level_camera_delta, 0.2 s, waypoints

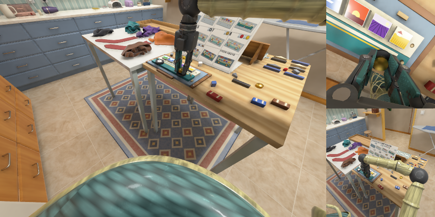R 92 258 499, -1 100 0, 82 0 -58, 28. Base. Camera 1135, 0 74 67, 100 0 0

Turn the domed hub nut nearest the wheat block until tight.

R500501501500555499472 B500500500
